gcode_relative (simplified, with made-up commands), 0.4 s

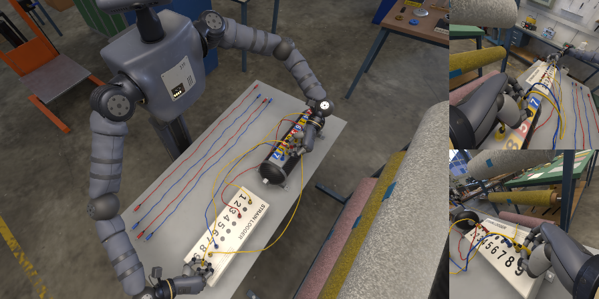R 502 -385 95, -25 75 -62, 95 31 0, 0, tips 18 36 106, 19 56 108, 7 45 63, -10 43 55, -22 42 50. L 513 127 184, -55 -61 -57, -74 67 -1, 0, tips 18 -35 106, 19 -56 109, 7 -45 63, -10 -43 56, -22 -42 51. Base. Camera 661 -359 978, -38 37 -85, 78 63 -8

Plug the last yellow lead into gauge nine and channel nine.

T1 G91 G1 X-1.4 Y14.6 Z1.0 A-3.8 B-1.1 C-0.2 S0.0
T1 M100 (thumb) -1.1 -6.4 3.9
T1 M100 (index) -0.9 5.8 5.2
T1 M100 (middle) 0.0 1.2 -1.6
T1 M100 (ring) 0.4 1.4 -0.3
T2 G91 G1 X0.0 Y0.0 Z0.0 A0.0 B0.0 C0.0 S0.0
